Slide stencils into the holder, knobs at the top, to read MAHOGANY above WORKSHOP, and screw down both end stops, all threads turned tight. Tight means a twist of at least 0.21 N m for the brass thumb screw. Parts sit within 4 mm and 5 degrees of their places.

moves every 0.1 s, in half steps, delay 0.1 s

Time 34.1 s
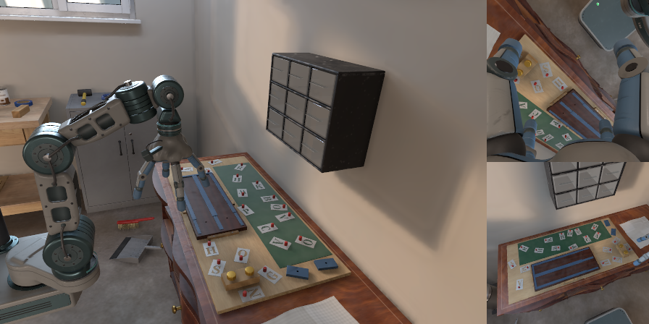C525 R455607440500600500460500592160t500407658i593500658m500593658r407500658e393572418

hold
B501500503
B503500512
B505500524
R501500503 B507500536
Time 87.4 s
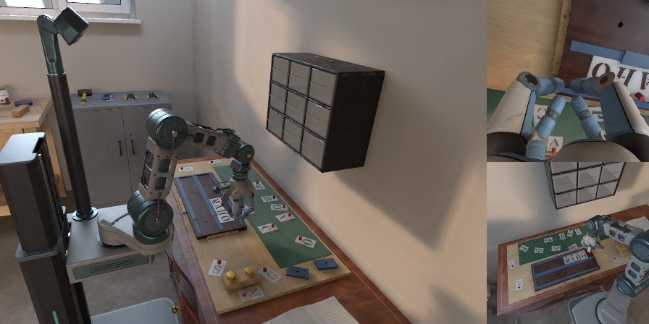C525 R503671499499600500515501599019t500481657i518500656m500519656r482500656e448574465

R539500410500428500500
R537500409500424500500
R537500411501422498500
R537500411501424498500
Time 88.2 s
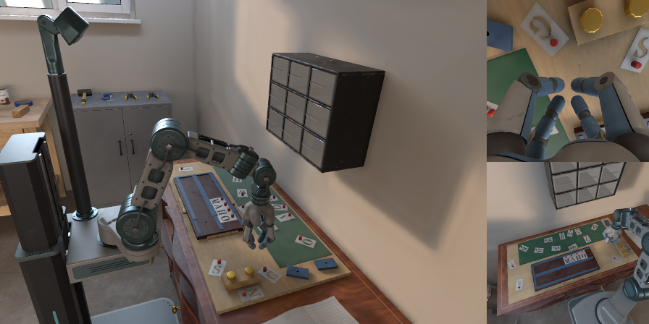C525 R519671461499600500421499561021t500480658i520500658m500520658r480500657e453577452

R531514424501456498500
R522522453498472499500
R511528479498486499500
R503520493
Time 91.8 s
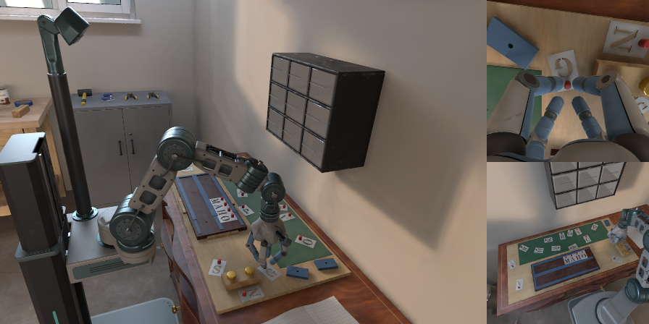C525 R524676450500600500405500531026t500478658i522500658m500522658r478500657e458581447

R501534503
R500520500
R498508499
hold
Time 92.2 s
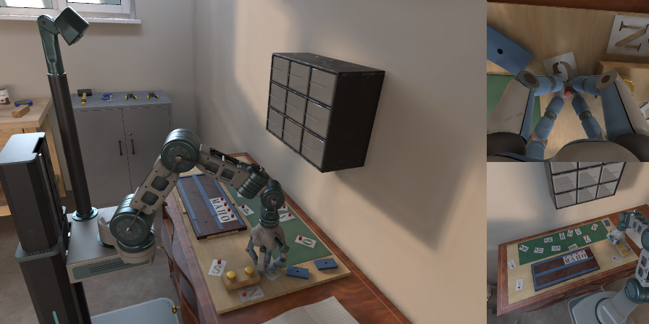C525 R524682450500600500406500535026t500478658i522500658m500522658r478500657e461583447

hold
Rt500505500i495500500m500495500r505500500
hold
Rt500505500i495500500m500495500r505500500
Rt500505500i495500500m500495500r505500500
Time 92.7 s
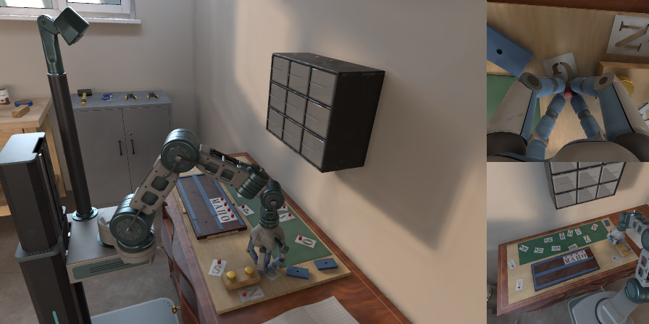C525 R524682450500600500406500535018t500482658i519500658m500519658r481500658e461583447

Rt500505500i495500500m500500499r505500500
Rt500505500i495500500r505500500
Rt500500499i495500500r505500500
Rt500502499i497500499m500498500r502500499
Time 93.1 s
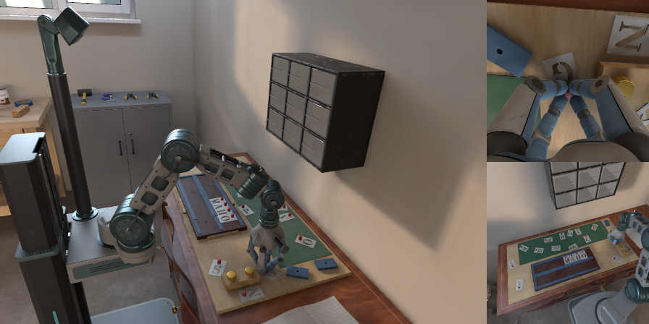C525 R525682450500600500406500535013t500486658i514500658m500518657r486500658e461583447

Rt500505497i493500496m500492497r507500496
Rt500509496i488500493m500487495r512500493
Rt500509496i486500492m500487494r514500492
Rm500490495
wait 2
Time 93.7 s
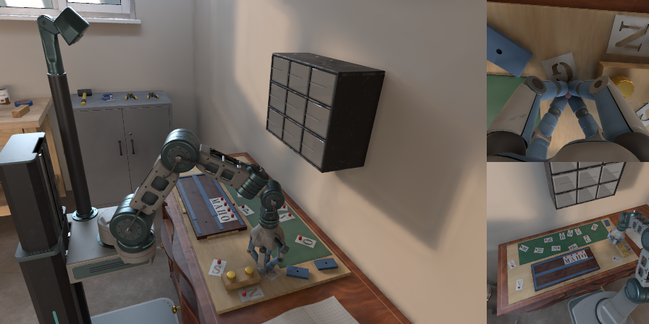C525 R524682450500600500406500535007t500488657i513500657m500514656r487500657e461583447

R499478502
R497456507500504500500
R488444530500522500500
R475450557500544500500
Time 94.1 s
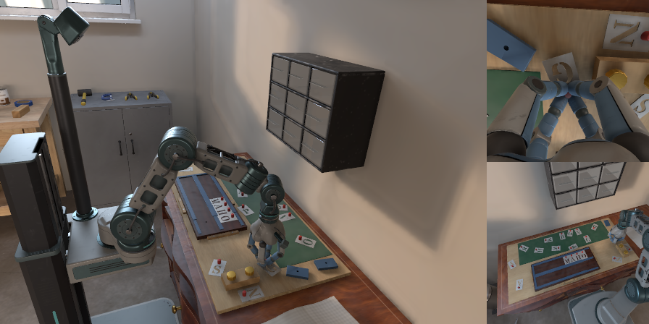C525 R524676451500600500408500538007t500488657i513500657m500514656r487500657e459582447

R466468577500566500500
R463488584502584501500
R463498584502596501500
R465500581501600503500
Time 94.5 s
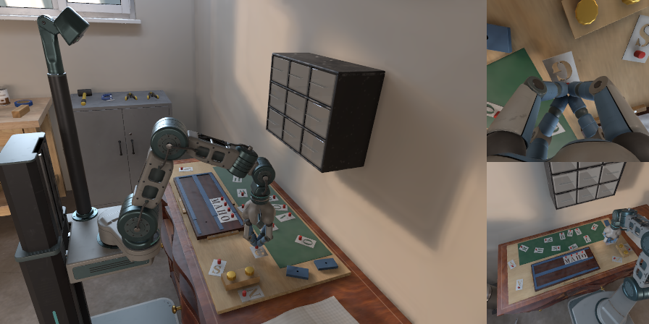C525 R517671467501600500438500579003t500490656i510500656m500511655r490500656e452577453

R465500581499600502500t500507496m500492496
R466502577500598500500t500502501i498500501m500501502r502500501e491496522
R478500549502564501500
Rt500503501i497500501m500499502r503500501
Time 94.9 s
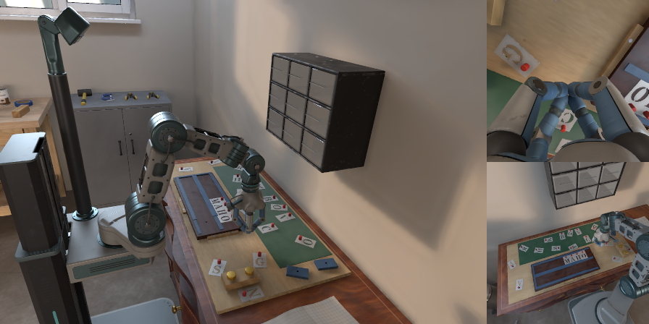C525 R510671483501600499503501600004t500489657i511500657m500513656r489500657e449575459

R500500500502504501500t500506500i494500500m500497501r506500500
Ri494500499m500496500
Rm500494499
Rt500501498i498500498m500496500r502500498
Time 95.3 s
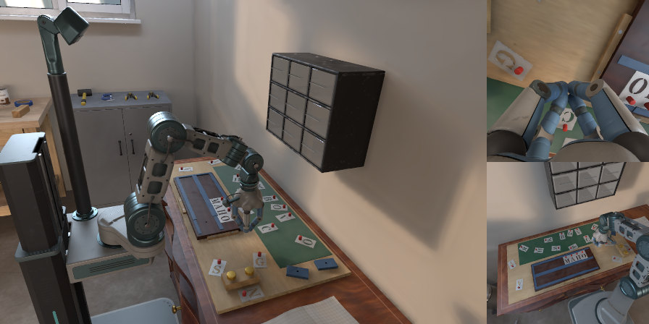C525 R509671484500600500508500600004t500490660i511500660m500512658r489500660e449575459

R507500488t500489497i510500497m500509499r490500497
R515500474t500488498i511500498m500511499r489500498
R524500458500482500500r490500498
R529500449500456500500
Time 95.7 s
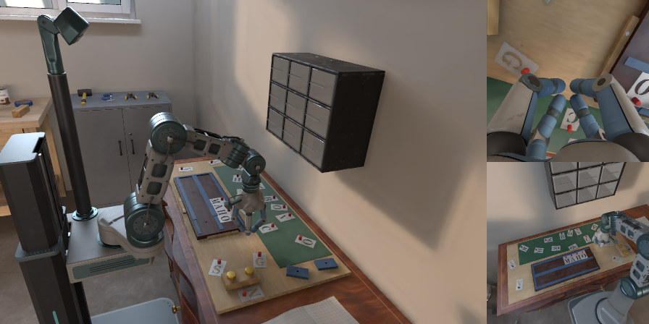C525 R512671480500600500506500600020t500480658i519500658m500519658r481500658e450575458

R532500448500432500500t500499500
R531502450498416499500
R527506455498416499500
R524510458500424500500
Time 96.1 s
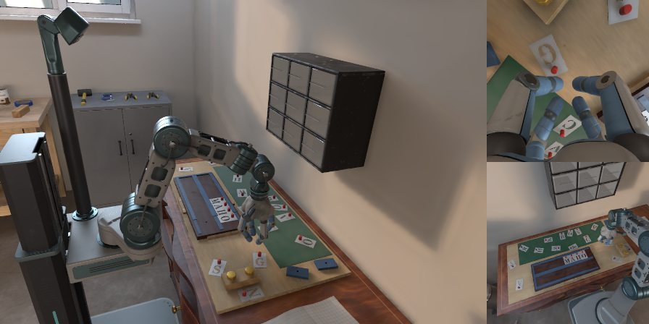C525 R518671470500600500457500590026t500478658i522500658m500523658r477500657e453577455

R517520468500446500500
R510528480500470500500
R505522493498488499500
hold
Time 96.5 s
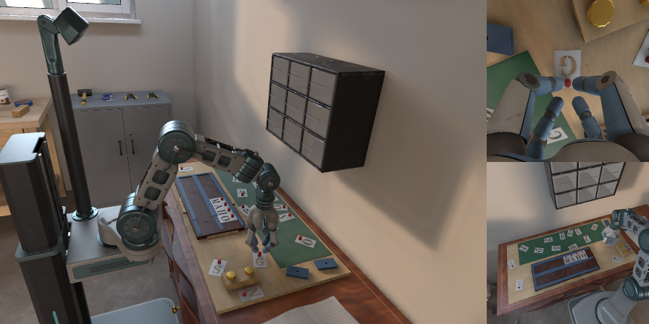C525 R521676464499600500429499571026t500478658i522500658m500523658r477500657e457579453

hold
hold
R497518501
R497534501
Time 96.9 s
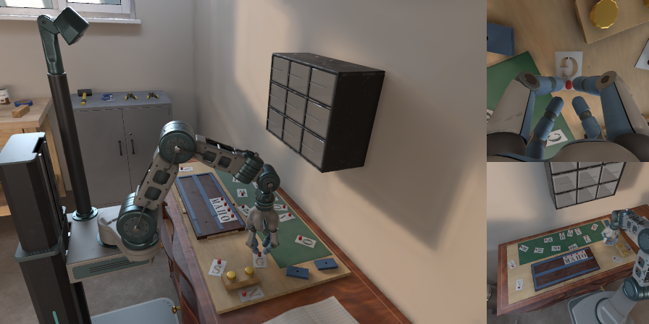C525 R521676464500600500429500570026t500478658i522500658m500523658r477500657e457579453

R498532499
R500518500
R500508500
hold
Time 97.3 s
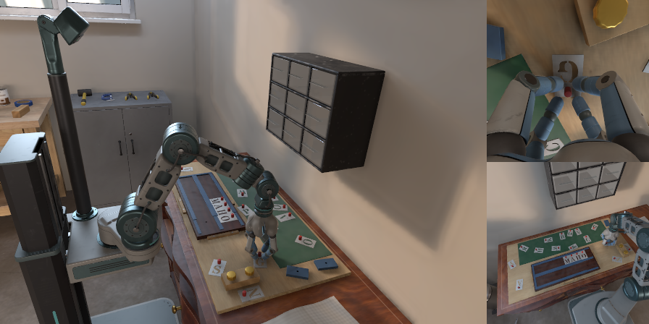C525 R521682464500600500429500570026t500478658i522500658m500523658r477500657e460581453

hold
Rt500506500i494500500m500494500r504500501
hold
Rt500506499i494500499m500494499r505500500
Rt500506499i494500499m500494499r506500499
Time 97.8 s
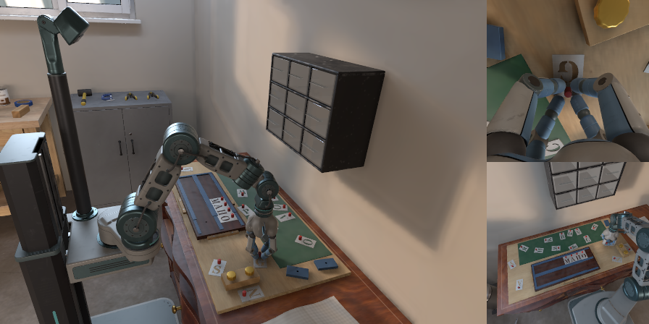C525 R521682464500600500429500570016t500483658i518500658m500518658r480500658e460581454

Rt500506500i494500500m500494500r506500500
Ri495500500r505500500
Rt500499500i501500500m500501500r505500500
Rt500502499i497500499m500497499r502500499
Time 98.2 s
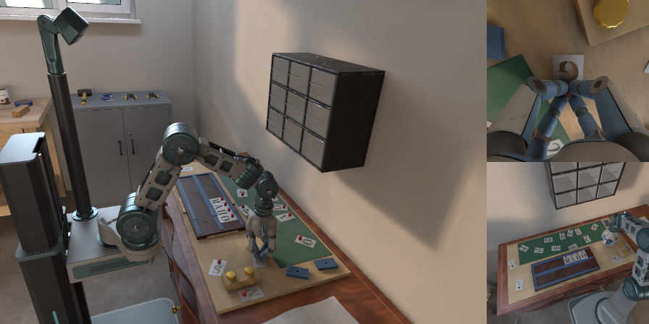C525 R521682464500600500429500570009t500487658i514500658m500515659r486500658e460581453

Rt500509496i488500494m500488494r510500495
Rt500514494i481500490m500481490r516500491
Rt500513493i481500489m500481489r517500490
hold
Ri482500490
Rm500482490
hold
R499498502
R499482502
R496464505500502500500
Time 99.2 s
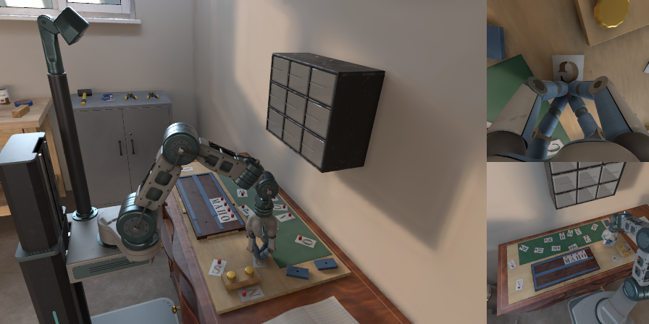C525 R521682464500600500429500570006t500488658i513500658m500513658r487500657e460581454

R489448521500512500500
R478446543500528500500
R469464565500550500500i481500489m500481489r517500490
R462486575500568500500t500514492i479500487m501478487r519500488
